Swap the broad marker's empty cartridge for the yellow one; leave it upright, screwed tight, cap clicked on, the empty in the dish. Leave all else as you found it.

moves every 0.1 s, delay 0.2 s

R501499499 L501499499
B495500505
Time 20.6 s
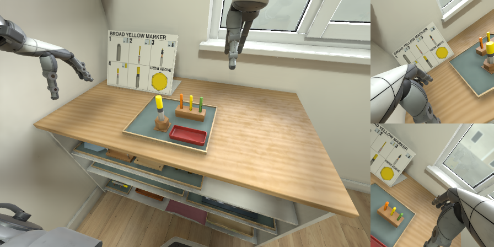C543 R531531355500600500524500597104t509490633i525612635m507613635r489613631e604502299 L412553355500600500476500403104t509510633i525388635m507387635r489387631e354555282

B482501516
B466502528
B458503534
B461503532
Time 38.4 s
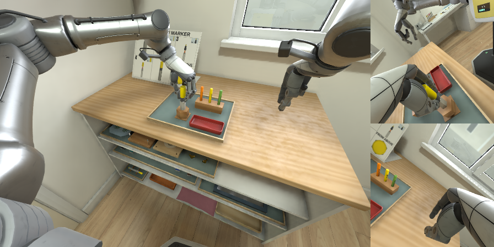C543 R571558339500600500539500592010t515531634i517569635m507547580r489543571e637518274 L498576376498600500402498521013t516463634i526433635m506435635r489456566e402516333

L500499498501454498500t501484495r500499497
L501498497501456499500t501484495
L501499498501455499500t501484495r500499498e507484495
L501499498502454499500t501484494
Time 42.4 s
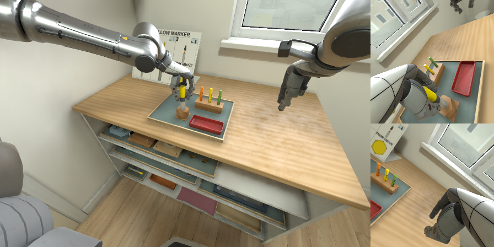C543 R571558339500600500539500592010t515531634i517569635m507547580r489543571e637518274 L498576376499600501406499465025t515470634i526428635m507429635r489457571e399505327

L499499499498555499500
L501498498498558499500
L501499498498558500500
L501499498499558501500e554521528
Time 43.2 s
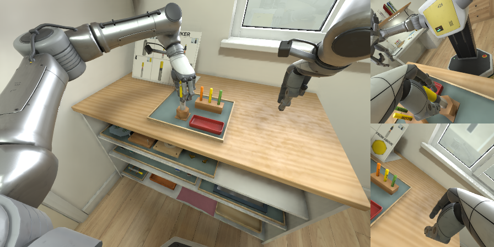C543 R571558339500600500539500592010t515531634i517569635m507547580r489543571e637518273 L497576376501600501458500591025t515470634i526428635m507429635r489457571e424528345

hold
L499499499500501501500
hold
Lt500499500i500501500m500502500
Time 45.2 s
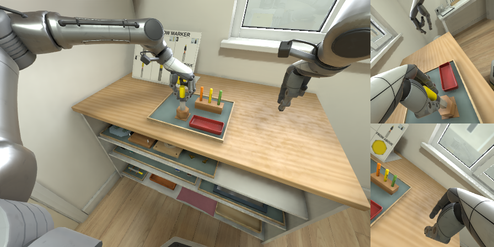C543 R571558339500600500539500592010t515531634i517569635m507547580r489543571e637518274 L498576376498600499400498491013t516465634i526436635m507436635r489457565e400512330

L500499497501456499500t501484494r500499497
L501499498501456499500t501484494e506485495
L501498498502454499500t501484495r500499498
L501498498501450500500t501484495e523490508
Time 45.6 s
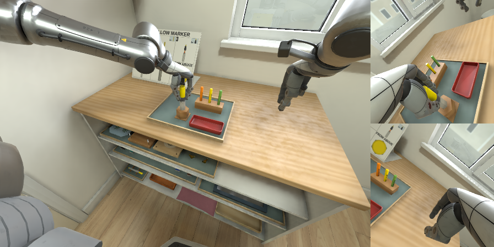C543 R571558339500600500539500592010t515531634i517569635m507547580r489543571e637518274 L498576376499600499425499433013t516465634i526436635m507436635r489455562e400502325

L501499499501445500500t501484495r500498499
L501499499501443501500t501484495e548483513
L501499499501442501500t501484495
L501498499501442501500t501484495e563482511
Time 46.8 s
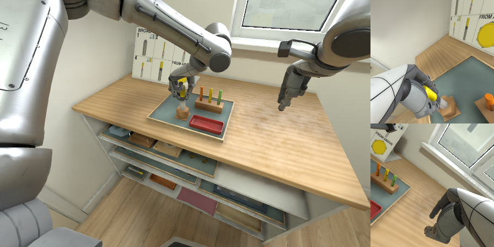C543 R571558339500600500539500592010t515531634i517569635m507547580r489543571e637518274 L498575376500600500597500475013t516465634i526436635m507436635r489453560e450491332

Lt500484495
Lt500484495
Lt500486496i499506498m500508497
L500499499500501500500t500494499i500502499m500503499
L500499499500503500500t500501500i500499500m499500500
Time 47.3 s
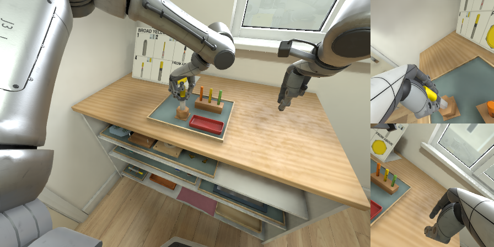C543 R571558339500600500539500592010t515531634i517569635m507547580r489543571e637518274 L498575376500600500597500478013t516465634i526436635m507436635r489453560e451491332

L499499499500505500500m500499500
L499499499500506500500i500499500
L499499499500515500500t500500499i500499500m500499500
L499499500500526500500t500502500i500498500m500498500
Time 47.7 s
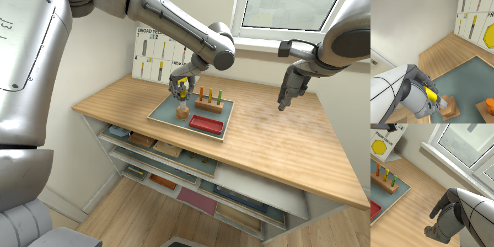C543 R571558339500600500539500592010t515531634i517569635m507547580r489543571e637518274 L498575376500600500596500473017t516467634i526434635m507435636r489453560e450490332

L498499499500540500500t499505500i500495500m500494499r500501502e470498497
L498500499500550499500t499504500r500502506
L499500499500556499500t500501500m500496500r500503507
L499500499500558499500r500502507e441510496
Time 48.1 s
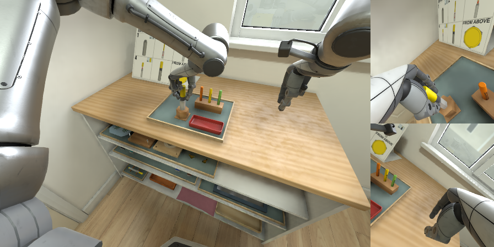C543 R571558339500600500539500592010t515531634i517569635m507547580r489543571e637518274 L498575376499600500577501436023t515470634i526431635m507431635r489454561e438489331

L499499499500558499500r500501505
L498499498500558499500e440519492
L498499498500559499500r500500502
L498500499500558498500e454518488
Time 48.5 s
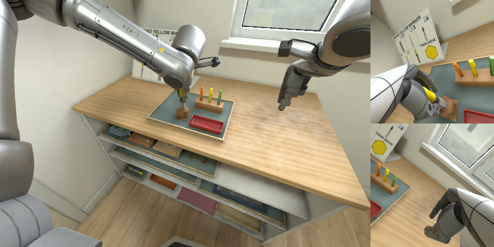C543 R571558339500600500539500592010t515531634i517569635m507547580r489543571e637518274 L498575376499600500506500400026t515470634i526429635m507428635r489457570e415494328

L498500499500553498500
L499499500499546498500
L499498500499542499500
L500498501500540499500e495512505
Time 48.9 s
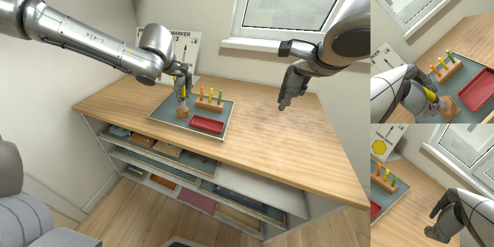C543 R571558339500600500539500592010t515531634i517569635m507547580r489543571e637518274 L498575376498600500434499425025t515470634i526429635m507428635r489456571e402499324

L500498500500540499500e493531515
L499500500499541499500e495547523
L499500499498548499500
L499500498498554500500
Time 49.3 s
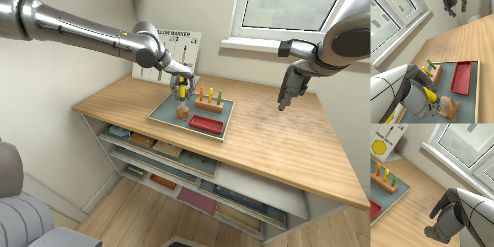C543 R571558339500600500539500592010t515531634i517569635m507547580r489543571e637518274 L498575376499600501404499472025t515470634i526429635m507428635r489456571e399509328

L501498498498558500500
L501499498498559500500
L501499498498559500500e553524528
L501500499499556501500
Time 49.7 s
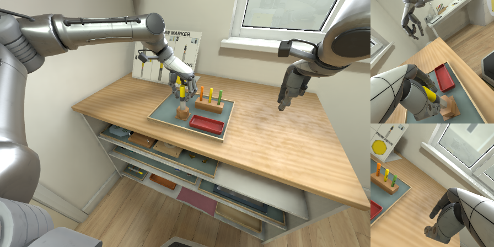C543 R571558339500600500539500592010t515531634i517569635m507547580r489543571e637518274 L497575376500600501411499545025t515470634i526429635m507428635r489456571e409523339

L501499499499548501500e551508516
L500499498499537501500e541500510
L500499498499521502500
hold
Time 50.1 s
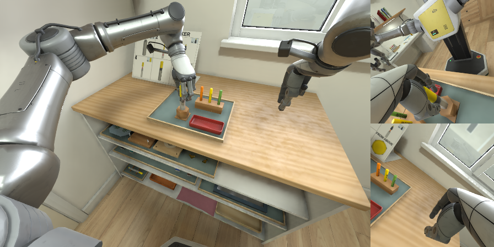C543 R571558339500600500539500592010t515531634i517569635m507547580r489543571e637517273 L498575376502600500464500593025t515470634i526429635m507428635r489456571e427527346

hold
L499499499500500500500
L499499499
hold
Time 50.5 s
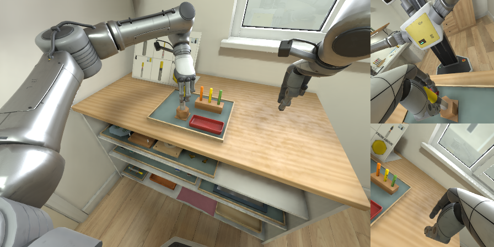C543 R571558339500600500539500592010t515531634i517569635m507547580r489543571e637517274 L498575376500600500475500597025t515470634i526429635m507428635r489456571e430526346

Lt500498500i500502500m500502500
L499500499500499501500t501496500i500505500m500505500
Lt501496500m500505500
L499500499500498500500t501496500i500505500m500505500
Lt501496500i500505500m500505500
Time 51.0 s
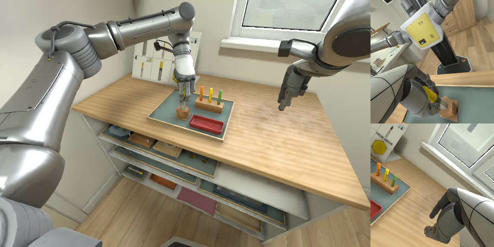C543 R571558339500600500539500592010t515531634i517569635m507547580r489543571e637518274 L497575376500600500475500597018t516467634i526433635m507432635r489456571e429526346

L499500499500497500500t500501500i500506500m500505500
L499500499500493500500t500497499i499502499m500502499
L499500499500482500500t501489497i499503499m500503498r500500498
L499499499500470500500t502481495i498504498m500505497r500500497e475495493
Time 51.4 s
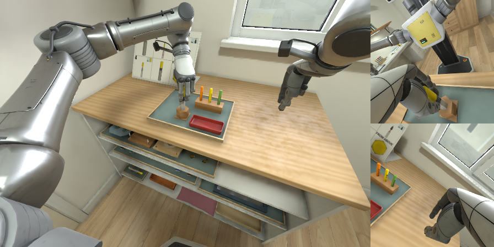C543 R571558339500600500539500592010t515531634i517569635m507547580r489543571e637518274 L497575376500600500469500595015t515468634i526437636m507436636r489456571e428526346

L498499499501456500500t502481495i499506498m500507497r500500497
L499499499501447499500t502482494i498508497m499508496r500500497e452486480
L499499498501442499500t501483495i499509497r500500497
L499499499500442499500t501483495r500500497
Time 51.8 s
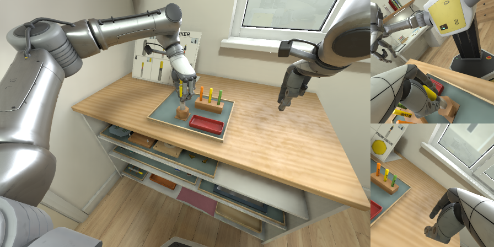C543 R571558339500600500539500592010t515531634i517569635m507547580r489543571e637518273 L497576376499600500424499565013t516465634i526436635m507436635r489456568e414522341

L499499499501444499500t501483494m500508497r500499497e466472472
L499499499501446499500t501483494r500499497
L500499498501450498500t501483494r500499497e488463475
L500499498501455498500t501484495r500499497
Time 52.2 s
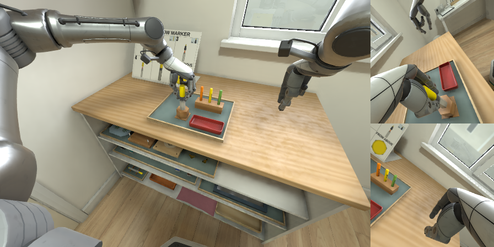C543 R571558339500600500539500592010t515531634i517569635m507547580r489543571e637518274 L497576376498600499400498491012t516464634i527436636m506436635r489456564e400511330

L500499497501458499500t501484495
L500499498501457500500t501484495r500499499
L501499498502455500500t501484495r500499499
L501499499502451500500t501484495i497509497
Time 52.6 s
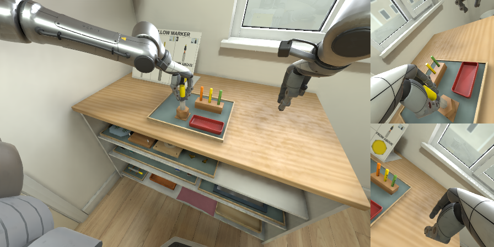C543 R571558339500600500539500592010t515531634i517569635m507547580r489543571e637518274 L497575376499600499424498435012t516464634i527436636m506436635r489454561e400502325

L501499499501446500500t501484495
L501499499501443500500t501484495
L501499499501441501500t501484495e555483514
L501499500501441501500t501484495m500507497
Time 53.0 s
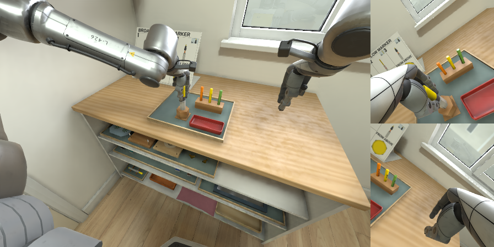C543 R571558339500600500539500592010t515531634i517569635m507547580r489543571e637518274 L498575376501600499488499401012t516464634i526436636m506436635r489454560e410499329

L500498500501441502500t501483495e565484510
L500498499500442502500t501483495
L500499499500442502500t501483495
L500499499500447502500t501483494e551501505
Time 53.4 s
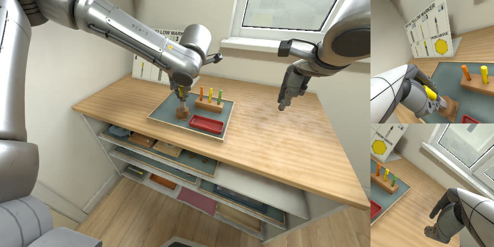C543 R571558339500600500539500592010t515531634i517569635m507547580r489543571e637518274 L497575376501600500564499423013t516465634i526436636m506436635r489454560e433493333

L500499499500456502500t500483494e546496498
L499499499500471501500t500483495e534493495
L500498499500486501500t500483495
Lt500483495
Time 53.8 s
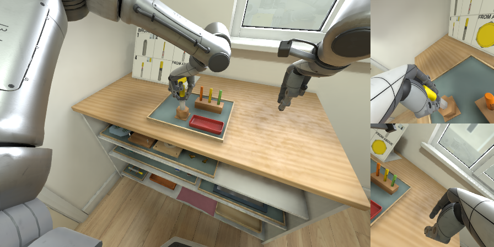C543 R571558339500600500539500592010t515531634i517569635m507547580r489543571e637517274 L497575376500600500597500475012t516464634i526436636m506436635r489454560e449491332

Lt500483494
Lt500484495
L499499499500501500500t500492498i499504499m500503499
L499499499500503500500t500501500i500499500m500501500
L499499499500505500500m500499500
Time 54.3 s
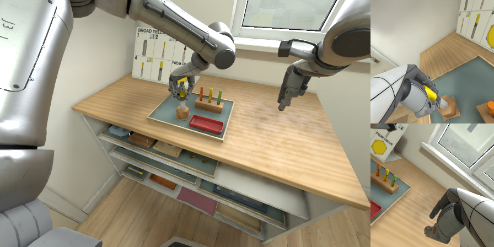C543 R571558339500600500539500592010t515531634i517569635m507547580r489543571e637518274 L498575376500600500598500478013t516464634i526436636m506436635r489454560e451491332

L499499499500505500500
L499499499500512500500t500500499i500499500m500499500
L499499500500524499500t500501500i500498500m500498500
L498499499500538499500t499505500i500494500m500494500r500501501
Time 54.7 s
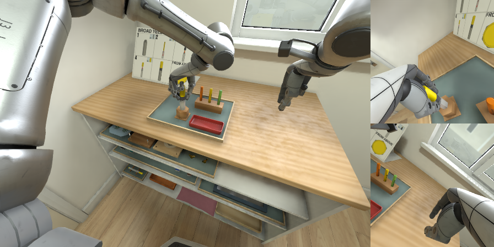C543 R571558339500600500539500592010t515531634i517569635m507547580r489543571e637518274 L498575376499600500596500471016t516467634i526434636m506434636r489454560e449490332

L498500499500549499500r500502505e459499497
L499500499500556500500t500503500i500497500r500503507
L499499499500558499500r500502507
L499499498500558499500t500499500r500501506e439515494
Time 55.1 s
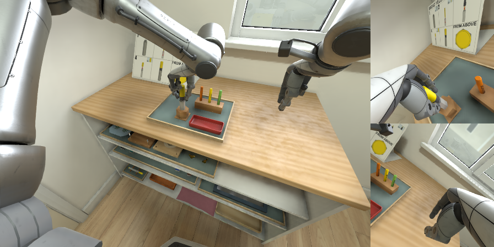C543 R571558339500600500539500592010t515531634i517569635m507547580r489543571e637518274 L498575376499600499565500424026t515471634i526428636m506429636r489455563e434490331

L498500498500558498500r500500504
L498500498500558498500e444520489
L498500499500558498500
L499499499500554498500r500500501
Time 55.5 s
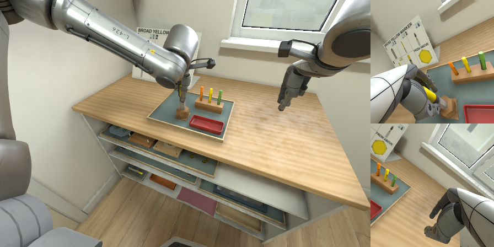C543 R571558339500600500539500592010t515531634i517569635m507547580r489543571e637518274 L498575376499600499490499401026t515470634i526428636m506428636r489457570e410496327

L499499500500548498500e480506492
L499499500500543499500
L499498500500541499500e496509503
L500498500500540499500e493529513
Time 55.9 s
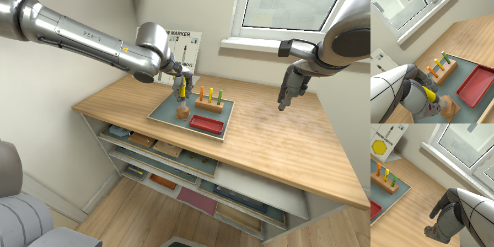C543 R571558339500600500539500592010t515531634i517569635m507547580r489543571e637518274 L498575376499600500426499433026t515470634i526428636m506428636r489457571e401499324

L500499500499541499500e493546522
L499500500499546500500e502551527
L499499499498553500500
L500499498498558500500
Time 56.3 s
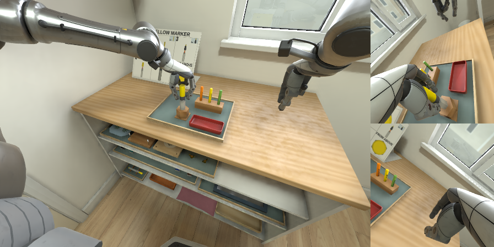C543 R571558339500600500539500592010t515531634i517569635m507547580r489543571e637518274 L498575376499600501401499484026t515470634i526428636m506428636r489457571e399513330

L501499498498559499500e544527530
L501500498498558500500
L501499498499558501500
L501499498499550501500e553511519
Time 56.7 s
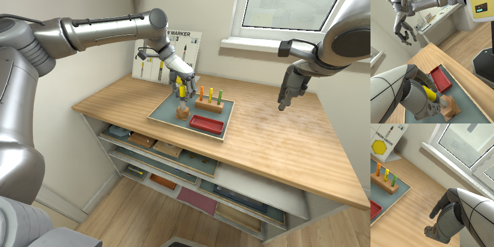C543 R571558339500600500539500592010t515531634i517569635m507547580r489543571e637517274 L497575376501600501420500560026t515470634i526428636m506428636r489457571e413524341

L500499499499540501500e545501512
L499499499499524502500
hold
L500500499500502501500
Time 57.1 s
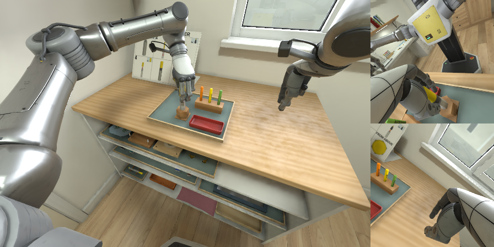C543 R571558339500600500539500592010t515531634i517569635m507547580r489543571e637518273 L497575376502600500472500596026t515470634i526428636m506428636r489457571e428526346

hold
Lt500498500i500503500m501502500
L499499498500499500500t501495500i500506500m501505500
L499499498500498500500i500507500m500506500
